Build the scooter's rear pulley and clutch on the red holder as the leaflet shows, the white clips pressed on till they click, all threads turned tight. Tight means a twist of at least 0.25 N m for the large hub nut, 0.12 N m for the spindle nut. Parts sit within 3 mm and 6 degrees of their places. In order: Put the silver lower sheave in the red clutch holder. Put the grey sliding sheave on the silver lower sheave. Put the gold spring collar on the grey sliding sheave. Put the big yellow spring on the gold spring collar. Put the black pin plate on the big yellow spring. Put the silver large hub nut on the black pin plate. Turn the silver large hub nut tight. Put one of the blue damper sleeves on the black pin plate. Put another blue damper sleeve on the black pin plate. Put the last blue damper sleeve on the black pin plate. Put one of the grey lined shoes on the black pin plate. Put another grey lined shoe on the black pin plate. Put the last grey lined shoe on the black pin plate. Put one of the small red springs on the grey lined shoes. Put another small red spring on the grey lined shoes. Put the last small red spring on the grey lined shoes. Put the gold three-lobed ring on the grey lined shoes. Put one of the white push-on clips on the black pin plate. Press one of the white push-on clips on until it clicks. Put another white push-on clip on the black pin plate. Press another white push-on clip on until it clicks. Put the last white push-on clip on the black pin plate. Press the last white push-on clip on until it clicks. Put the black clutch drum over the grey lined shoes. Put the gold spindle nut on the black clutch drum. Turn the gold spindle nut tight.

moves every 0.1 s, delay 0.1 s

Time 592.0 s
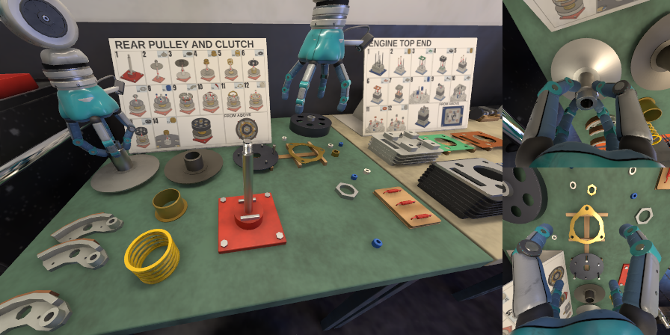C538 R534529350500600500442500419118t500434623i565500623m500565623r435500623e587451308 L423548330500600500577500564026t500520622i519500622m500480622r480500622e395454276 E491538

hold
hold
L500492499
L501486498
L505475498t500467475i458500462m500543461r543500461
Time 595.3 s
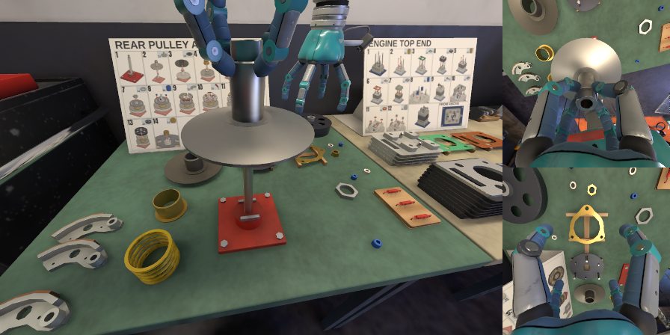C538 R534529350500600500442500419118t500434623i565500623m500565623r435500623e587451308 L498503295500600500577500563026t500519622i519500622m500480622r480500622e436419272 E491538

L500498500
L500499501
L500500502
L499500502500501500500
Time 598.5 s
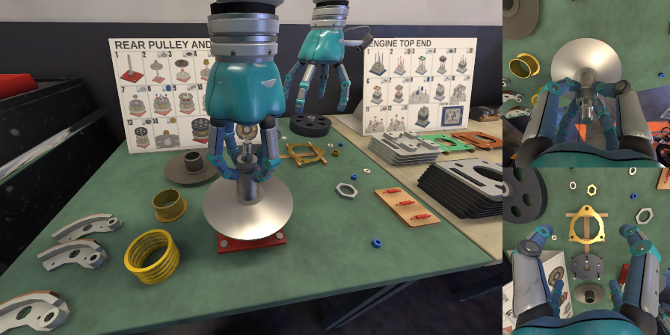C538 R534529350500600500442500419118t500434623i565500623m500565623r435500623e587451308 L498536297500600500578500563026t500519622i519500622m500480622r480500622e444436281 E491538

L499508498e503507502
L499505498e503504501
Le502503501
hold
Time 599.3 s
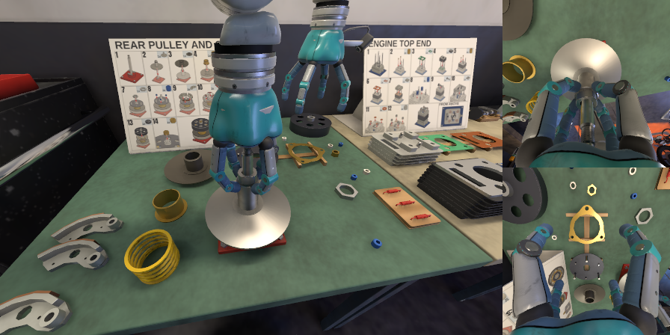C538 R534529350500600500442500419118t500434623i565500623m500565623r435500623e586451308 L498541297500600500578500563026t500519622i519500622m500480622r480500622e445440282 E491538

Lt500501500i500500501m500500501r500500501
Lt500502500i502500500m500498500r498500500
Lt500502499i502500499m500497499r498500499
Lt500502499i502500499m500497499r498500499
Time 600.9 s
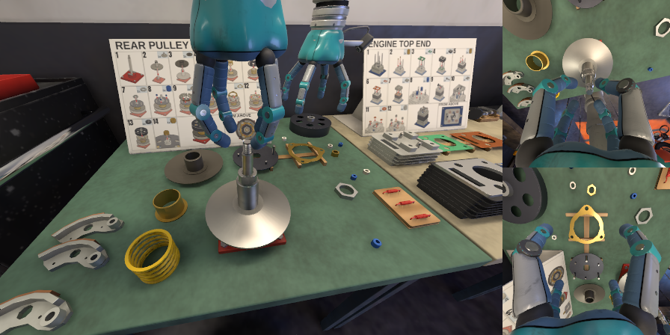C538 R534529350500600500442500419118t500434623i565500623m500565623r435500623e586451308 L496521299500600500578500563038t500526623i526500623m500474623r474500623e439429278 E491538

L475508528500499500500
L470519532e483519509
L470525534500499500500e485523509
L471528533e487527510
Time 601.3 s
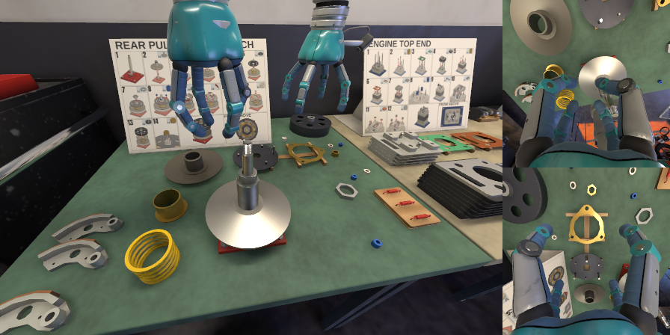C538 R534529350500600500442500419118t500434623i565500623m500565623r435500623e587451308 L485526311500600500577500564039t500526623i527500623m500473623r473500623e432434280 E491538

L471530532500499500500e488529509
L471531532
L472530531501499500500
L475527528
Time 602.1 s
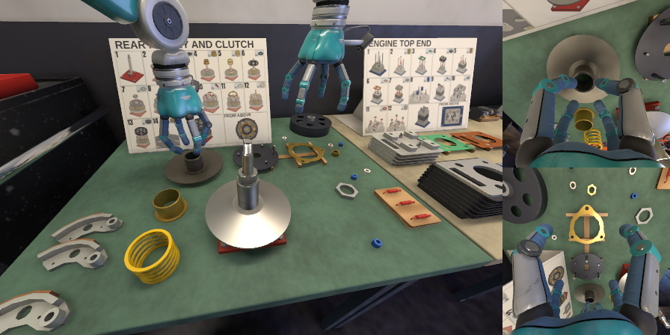C538 R534529350500600500442500419118t500434623i565500623m500565623r435500623e587451308 L463549335500600499576500565039t500526623i527500623m500473623r473500623e424458286 E491538

hold
hold
L500498499
L500500499500499500500t500505500i504500500m500496500r496500500
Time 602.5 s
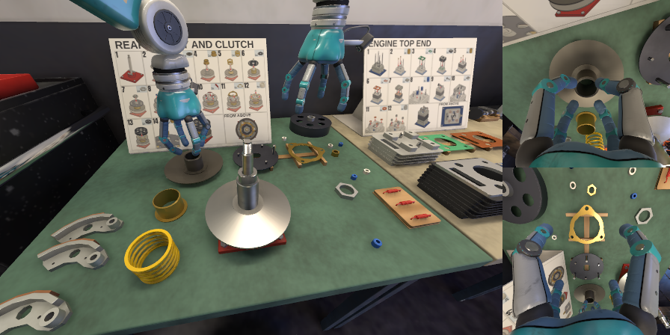C538 R534529350500600500442500419118t500434623i565500623m500565623r435500623e587451308 L462550336500600500576500565039t500526623i527500623m500473623r473500623e424461286 E491538

L500506498t500507500i507500500m500493500r493500500
L501512497i506500500
L501513497501500500500r496500500
L500511498
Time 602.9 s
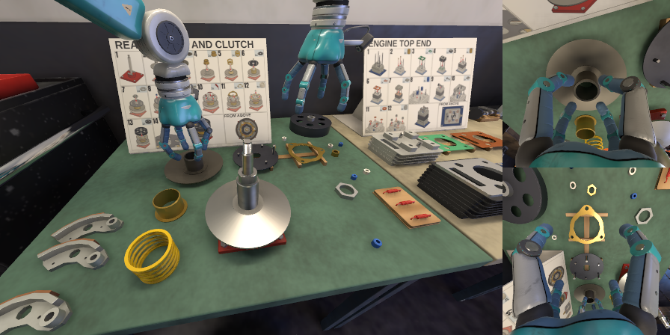C538 R534529350500600500442500419118t500434623i565500623m500565623r435500623e587451308 L463554336501600500575500566051t500533623i532500623m500468623r468500623e424463287 E491538

L500505499
hold
hold
hold
Lt500495500i495500500m500505500r505500500
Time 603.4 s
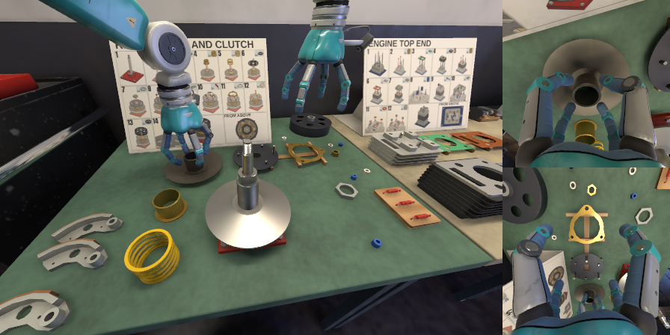C538 R534529350500600500442500419118t500434623i565500623m500565623r435500623e587451308 L463556336500600500575500566053t500533623i533500623m500467623r467500623e425465287 E491538

hold
Lt500495500i495500500r505500500
L500499499t500495500i495500500m500505500r505500500
Lt500495500i495500500m500505500r505500500
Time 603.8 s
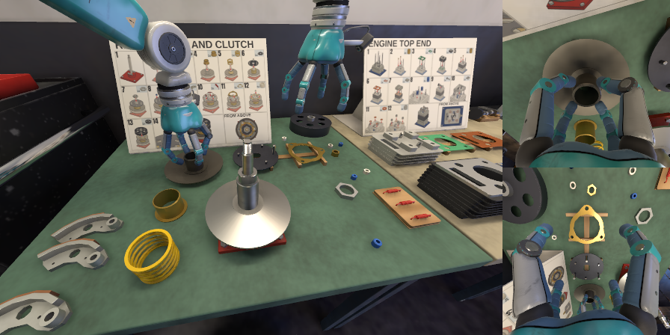C538 R534529350500600500442500419118t500434623i565500623m500565623r435500623e587451308 L463556336500600500575499566044t500528623i528500623m500471623r472500623e425465287 E491538

Lt500495500i495500500r505500500
Lt500501500i499500500m500502500r500500499
Lt500483492i476500488m500524489r525500488
Lt500467479i457500467m500543468r543500467
Lt500459466i451500448m500549449r550500449
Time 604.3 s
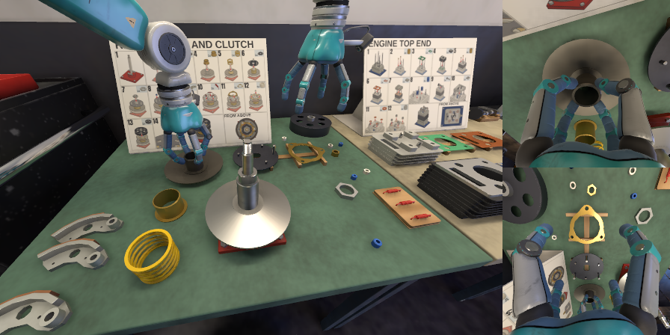C538 R534529350500600500442500419118t500434623i565500623m500565623r435500623e587451308 L463556336501600500575499566036t500525623i525500623m500475623r475500623e425465287 E491538

Lt500460467i451500450m500548450r549500450
Lt500461468m500548451
Li452500451r548500451
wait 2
L500491499
L501484499
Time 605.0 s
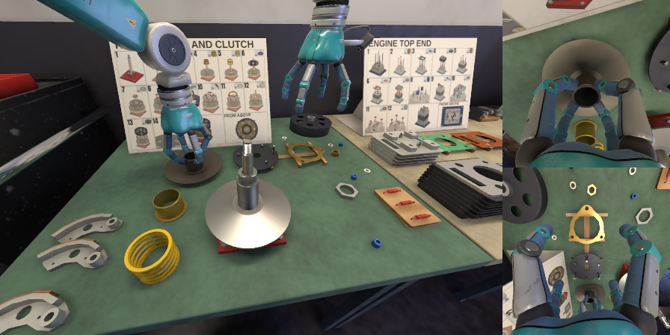C538 R534529350500600500442500419118t500434623i565500623m500565623r435500623e587451308 L462556336500600500575500566034t500524622i524500622m500476622r476500622e425465287 E491538

L503473497
L507463491
L514456484
L520454477500501500500
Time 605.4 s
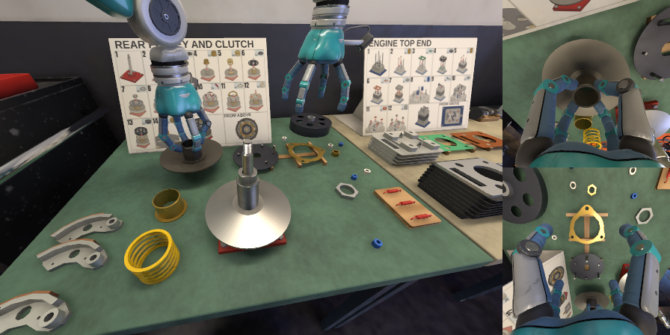C538 R534529350500600500442500419118t500434623i565500623m500565623r435500623e587450308 L465545333500600500575499566034t500524622i524500622m500476622r476500622e423457286 E491538

L523455474
L524455472e507463491
L525457471499501500500e509464489
L526459470
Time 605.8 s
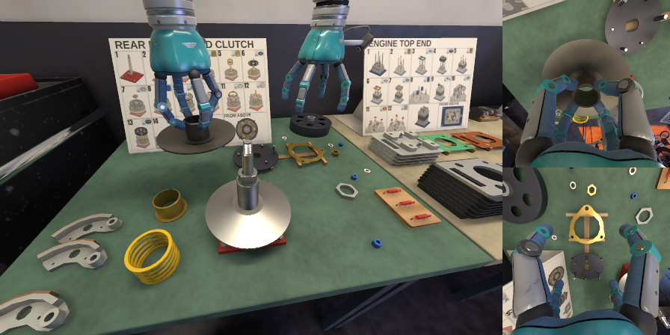C538 R534529350500600500442500419118t500434623i565500623m500565623r435500623e587451308 L475526322500600501576499565034t500524622i524500622m500476622r476500622e424441282 E491538

L528464467500501500500
L530471465500501500500
L531480464
L531487465
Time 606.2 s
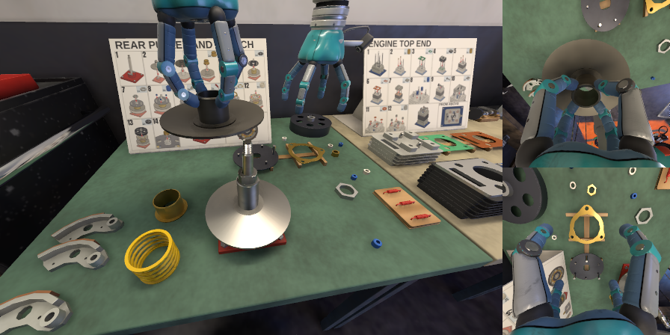C538 R534529350500600500442500419118t500434623i565500623m500565623r435500623e587451308 L487513308500600500577499563034t500524622i524500622m500476622r476500622e430428278 E491538

L525498471
L518508479500501500500
L509518489
L503525496
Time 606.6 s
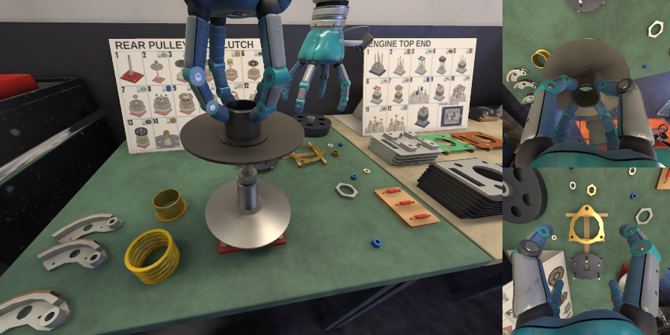C538 R534529350500600500442500419118t500434623i565500623m500565623r435500623e587451308 L497515297500600500578500563034t500524622i524500622m500476622r476500622e438425276 E491538

L500523498
L500515499
L500506499
hold
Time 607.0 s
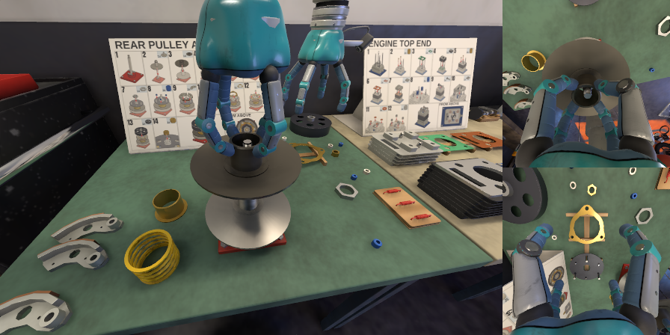C538 R534529350500600500442500419118t500434623i565500623m500565623r435500623e587451308 L498525297500600500578500563034t500524622i524500622m500476622r476500622e441430278 E491538

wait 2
L500499499
L500501499
L501503499
L501503499
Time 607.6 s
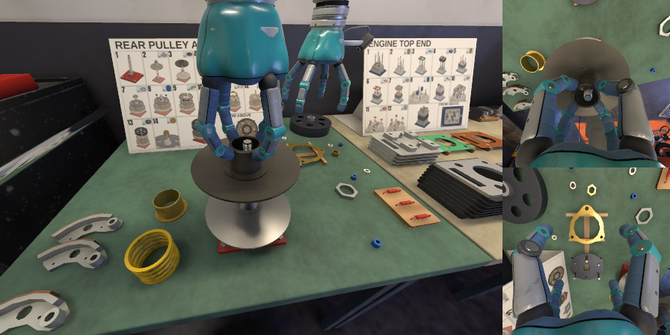C538 R534529350500600500442500419118t500434623i565500623m500565623r435500623e587451308 L498526297500600500578500563034t500524622i524500622m500476622r476500622e441431279 E491538

L501502499
L500502499
L500503499
L500503499
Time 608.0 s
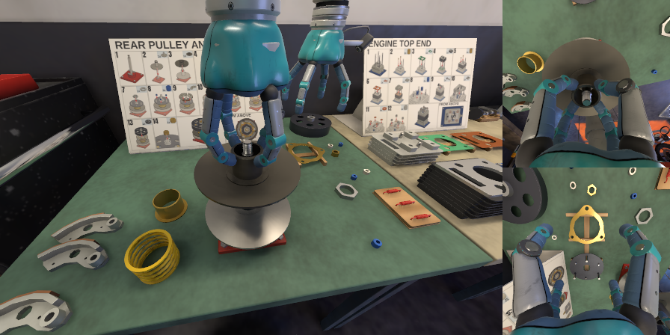C538 R534529350500600500442500419118t500434623i565500623m500565623r435500623e587451308 L498528297500600500578500563034t500524622i524500622m500476622r476500622e442432279 E491538

L501502499
L501500499
L500500498
L500500498
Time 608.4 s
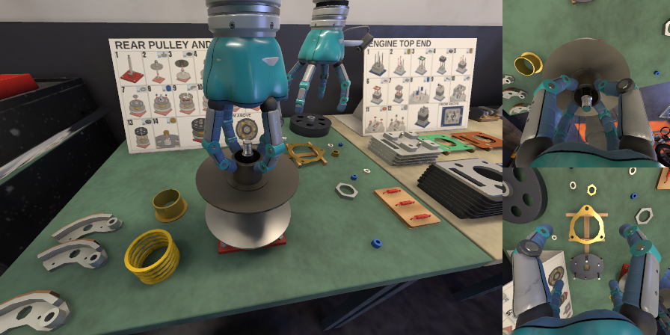C538 R534529350500600500442500419118t500434623i565500623m500565623r435500623e587451308 L498531297500600500578500563034t500524622i524500622m500476622r476500622e443434280 E491538

L500500498
hold
L500497499
hold
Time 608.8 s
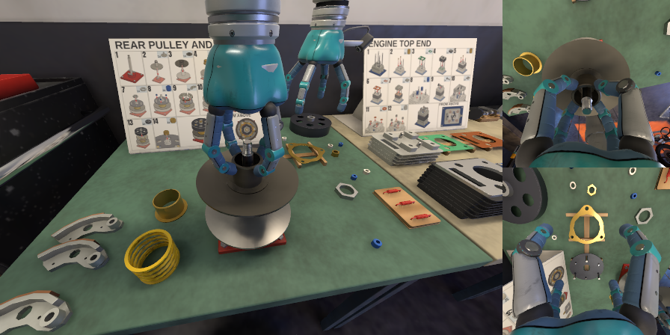C538 R534529350500600500442500419118t500434623i565500623m500565623r435500623e587451308 L498532297500600500578500563034t500524622i524500622m500476622r476500622e443434280 E491538

hold
L500504499
L500514499
L500519499e508511503
L500516499
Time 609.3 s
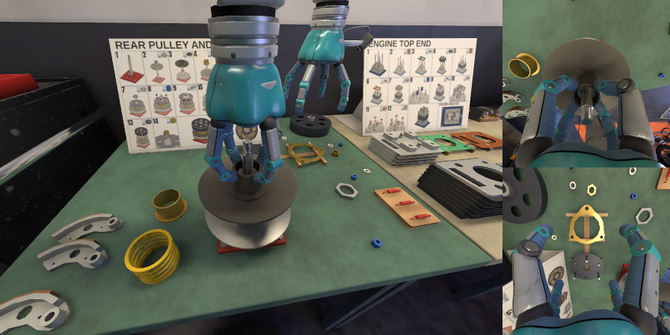C538 R534529350500600500442500419118t500434623i565500623m500565623r435500623e587451308 L498536297500600500578500563034t500524622i524500622m500476622r476500622e444436281 E491538

L500511499
L500508499
L500504499
L500500499
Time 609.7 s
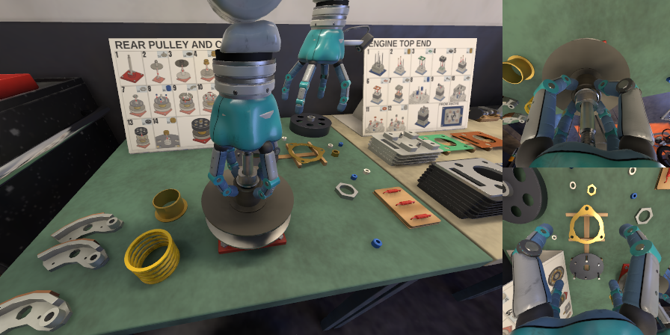C538 R534529350500600500442500419118t500434623i565500623m500565623r435500623e587451308 L498542297500600500578500563034t500524622i524500622m500476622r476500622e446440282 E491538

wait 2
Lt500463472i453500455m500547454r548500455
L500498499t500479490i470500484m500530483r530500484
Lt500501500i499500500m500501500r501500500
Lt500502500i501500500m500499500r499500500
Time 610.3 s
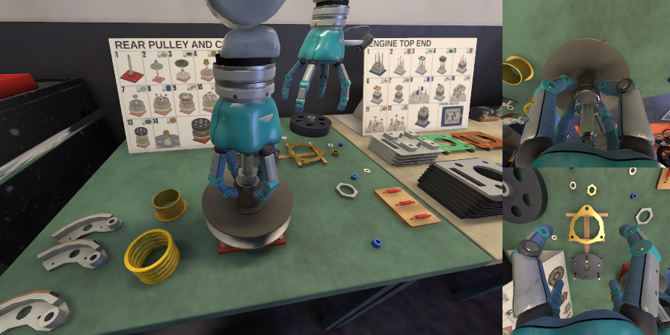C538 R534529350500600500442500419118t500434623i565500623m500565623r435500623e587451308 L498543297500600500578500563035t500524622i524500622m500476622r476500622e446441282 E491538

Lt500502500i502500500m500498500r498500500
Lt500502499i502500499m500498499r498500499
hold
hold
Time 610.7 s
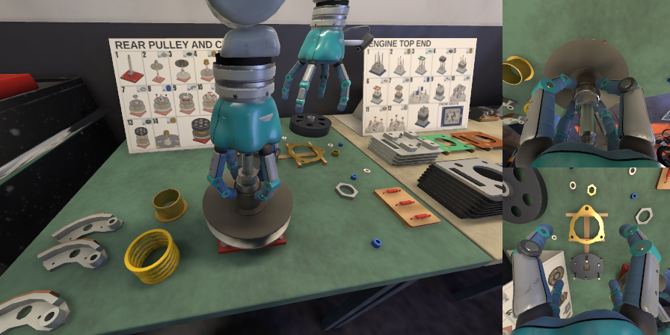C538 R534529350500600500442500419118t500434623i565500623m500565623r435500623e587451308 L498543297500600500578500563041t500528622i527500623m500473623r473500623e446441282 E491538

Lt500499500i501500500m500498500r499500500
L500496499t500501501i502500501m500498501r498500501
L500490499t500502501i502500501m500498501
L500484499i502500501m500498501r498500501
L500478499
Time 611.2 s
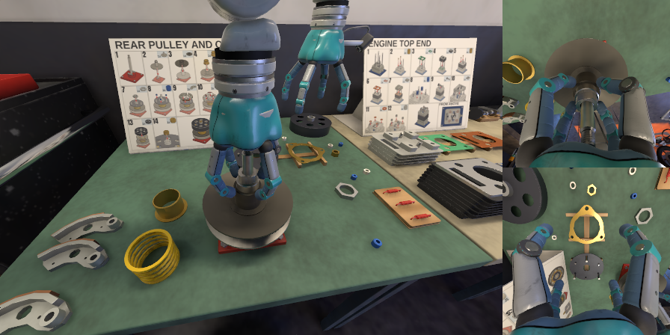C538 R534529350500600500442500419118t500434623i565500623m500565623r435500623e587451308 L498541297500600500578500563045t500529622i529500623m500471623r471500623e446439282 E491538

L500470499i501500500
L500461500i501500500r499500500
L499462499
L497468500
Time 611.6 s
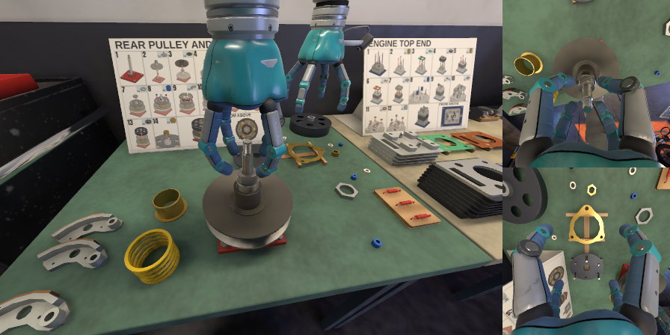C538 R534529350500600500442500419118t500434623i565500623m500565623r435500623e587451308 L498529297500600500578500563047t500530623i530500623m500470623r470500623e442432279 E491538

L489480501
L478491503t500501501
L468505504500499500500
L461518505
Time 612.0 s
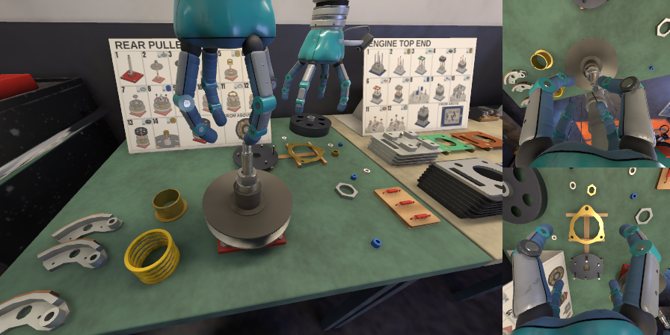C538 R534529350500600500442500419118t500434623i565500623m500565623r435500623e586451308 L493519298500600500578500563047t500530623i531500623m500470623r469500623e435427277 E491538

L461528505499499500500e478510504
L464533505e483514506
L466536505500499500500e485518507
L468537504e486521507
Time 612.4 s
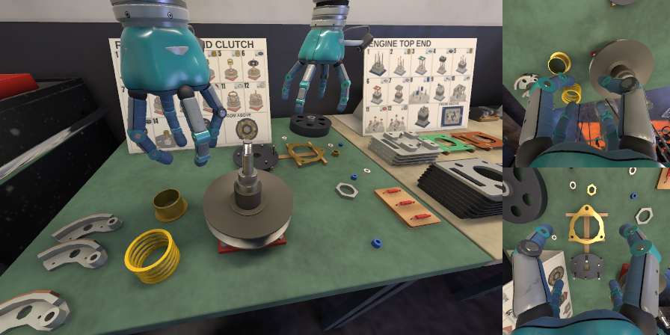C538 R534529350500600500442500419118t500434623i565500623m500565623r435500623e587451308 L476531300501600499577500564048t500531623i531500623m500470623r469500623e425431279 E491538

L471535503500499500500e489522507
L476530503e491520506
L481525502e493517505
L486518501e495512503
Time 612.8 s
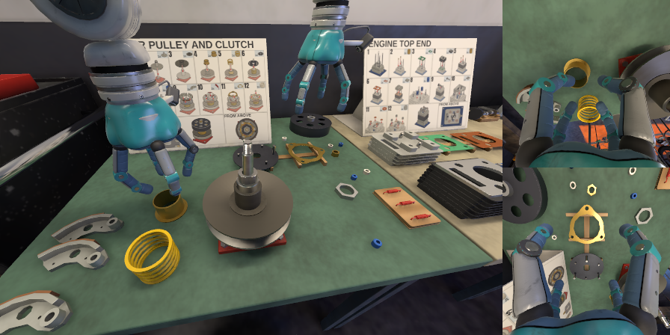C538 R534529350500600500442500419118t500434623i565500623m500565623r435500623e587451308 L464547302501600499576500565048t500531623i531500623m500470623r469500623e420440281 E491538

L492510501501499500500e498508502
Le499504501
hold
hold
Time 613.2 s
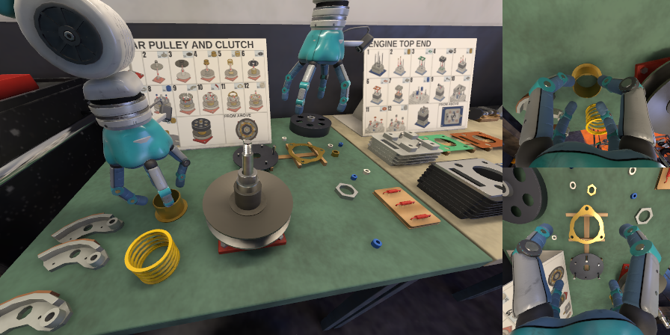C538 R534529350500600500442500419118t500434623i565500623m500565623r435500623e587451308 L459553303501600500575500566048t500531624i531500623m500470623r469500623e418443282 E491538

L500499499m500499500
L501505500500501501500t500504500i505500500m500495500r496500500
L502510500
L501511499i504500500
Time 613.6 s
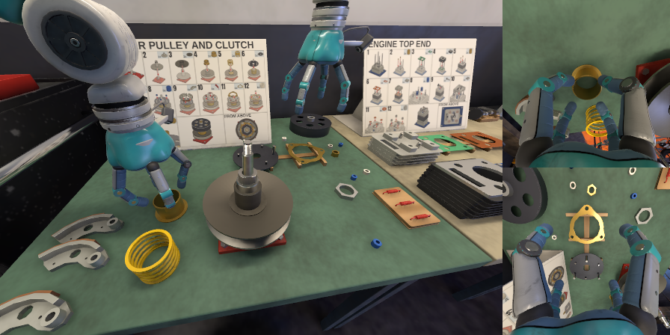C538 R534529350500600500442500419118t500434623i565500623m500565623r435500623e587451308 L460554303500600500576500565052t500533624i532500623m500468623r468500623e419444283 E491538

L500509499r498500500
L500504499
hold
hold
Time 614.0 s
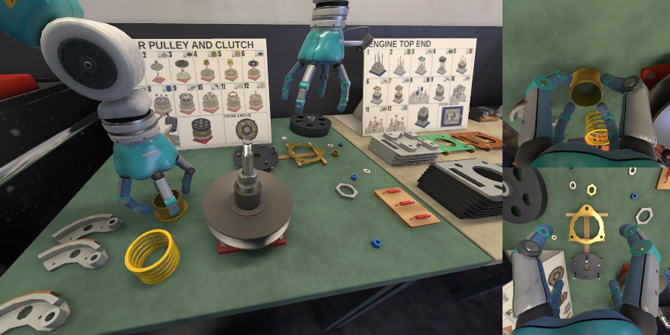C538 R534529350500600500442500419118t500434623i565500623m500565623r435500623e586451308 L460558303500600500576500565057t500535624i535500623m500465623r465500623e420447284 E491538

Lt500494500i495500500m500505500r505500500
hold
Lt500494500i495500500m500505500r505500500
Lt500494500i495500500m500505500r505500500
Lt500494500i495500500m500505500r505500500
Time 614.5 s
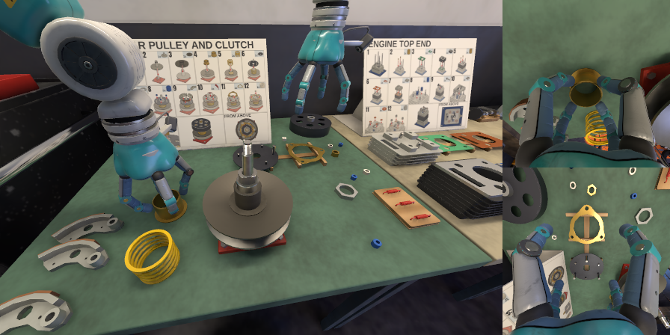C538 R534529350500600500442500419118t500434623i565500623m500565623r435500623e586451308 L460558303500600500576500565046t500529624i530500623m500469623r470500623e420447284 E491538

Lt500499500i498500500m500501500r505500500
Lt500494498i493500498m500508498r507500498
Lt500489495i485500494m500516494r515500494
Lt500484493i479500491m500522491r521500491
hold
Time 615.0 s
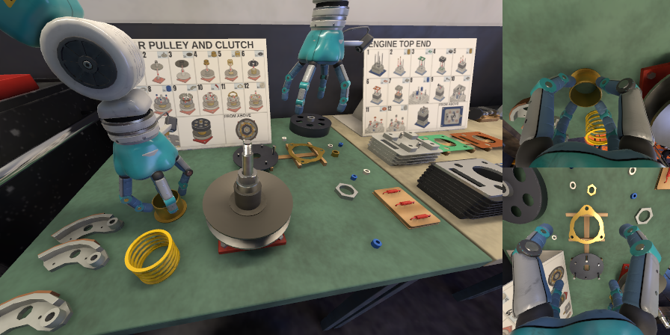C538 R534529350500600500442500419118t500434623i565500623m500565623r435500623e587451308 L460558303500600500576500565043t500527624i529500623m500470623r472500623e420447284 E491538

Lr519500492
hold
hold
L500493499
L501486499
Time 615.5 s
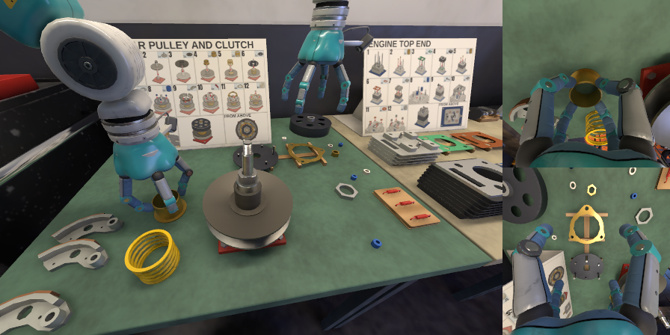C538 R534529350500600500442500419118t500434623i565500623m500565623r435500623e587451308 L460558303500600500576500565042t500527623i528500623m500471623r472500623e420447284 E491538

L504476499
L508468499
L516461497
L525457495500501500500
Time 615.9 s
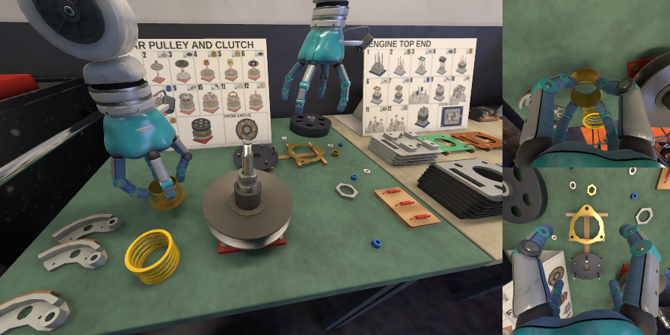C538 R534529350500600500442500419118t500434623i565500623m500565623r435500623e587451308 L462547303500600500576500565042t500527623i528500623m500471623r472500623e419441282 E491538

L530456494
L532458494500501500500
L533458494500501500500
L534459494500501500500e519481492
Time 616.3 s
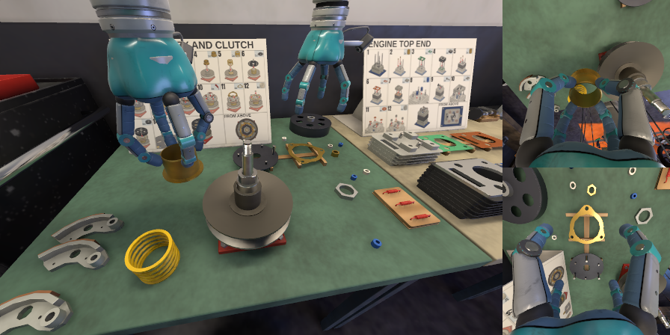C538 R534529350500600500442500419118t500434623i565500623m500565623r435500623e587451308 L475528301500600500577500564042t500527623i528500623m500471623r472500623e423431278 E491538

L535464493500501500500e522484493
L537469493500501500500e524489495
L533481494500501500500e523496498
L528494495e522502500
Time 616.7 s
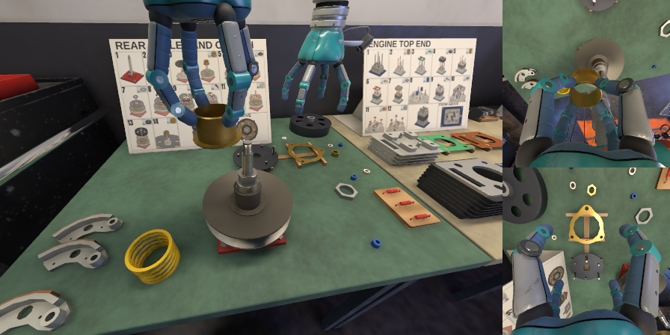C538 R534529350500600500442500419118t500434623i565500623m500565623r435500623e586451308 L491514298500600500578500563042t500527623i528500623m500471623r472500623e432424275 E491538

L519509496e518508504
L510521497e514512506
L503529499
L501532499
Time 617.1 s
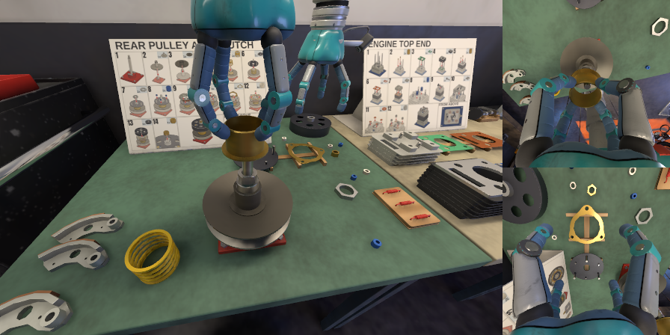C538 R534529350500600500442500419118t500434623i565500623m500565623r435500623e587451308 L498520297500600500578500562042t500527623i528500623m500471623r472500623e440426277 E491538

L500525499
L500516498
L500506499
L500501499
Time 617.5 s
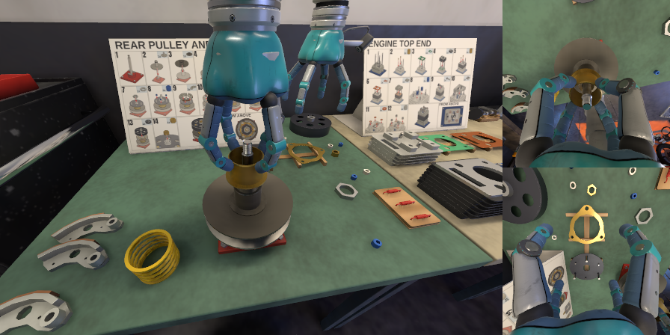C538 R534529350500600500442500419118t500434623i565500623m500565623r435500623e587451308 L498530297500600500578500562042t500527623i528500623m500471623r472500623e443432279 E491538

hold
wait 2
L500501499i481499493r519499492
L500503499
L500504499i481499493r519499492
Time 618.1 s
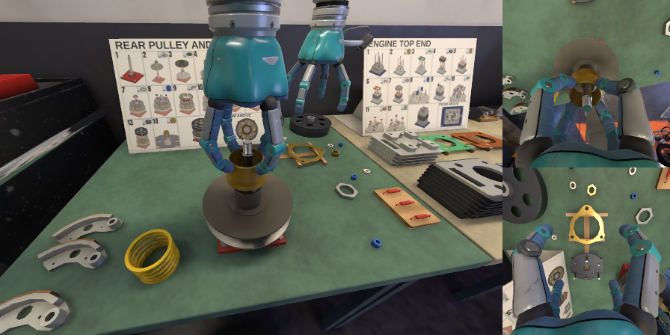C538 R534529350500600500442500419118t500434623i565500623m500565623r435500623e587451308 L498531297500600500578500562042t500527623i528500623m500471623r472500623e444433280 E491538

L500504499i481499493r519499492
L501504499i481499493r519499492
L501504499i481499493r519499492
L501503499i481499493r519499492
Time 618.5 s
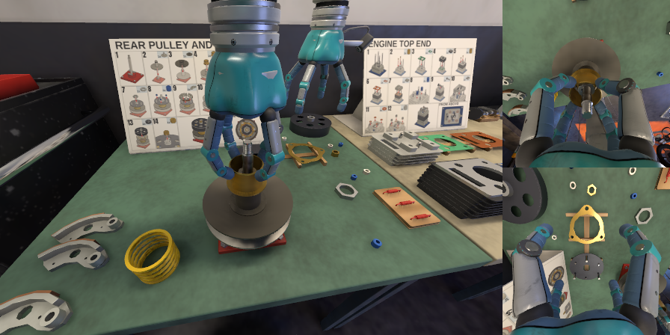C538 R534529350500600500442500419118t500434623i565500623m500565623r435500623e587451308 L498533297500600500578500563042t500527623i528500623m500471623r472500623e444435280 E491538

L500502499i481499493r519499492
L500502499i481499493r519499492
L500502498i481499493r519499492
Li481498493r519498492
